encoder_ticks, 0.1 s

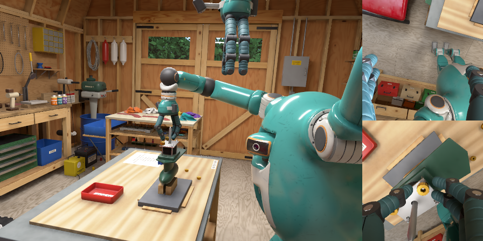R joints 100 59 -68 99 -78 97 20, 464 -158 242, -1 0 -100, -74 -68 1, 27, tips 0 -23 146, 12 22 146, -12 21 147. L joints 11 144 30 88 -34 109 -64, 305 316 505, 0 0 -100, 0 -100 0, 126, tips 0 75 145, 12 -74 147, -12 -74 147. Torso joints 475. Base. Camera 384 862 485, 3 -98 -17, -100 -4 5
3187,2720,1272,3169,1164,3154,2275,27,0,-23,146,12,22,146,-12,21,147,2168,3681,2385,3044,1667,3289,1323,126,0,75,145,12,-74,147,-12,-74,147,475,0,0,2048

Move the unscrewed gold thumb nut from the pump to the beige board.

3187,2717,1272,3165,1163,3155,2266,19,0,-18,146,12,18,146,-12,15,147,2168,3681,2385,3044,1667,3289,1323,126,0,75,145,12,-74,147,-12,-74,147,475,0,0,2048
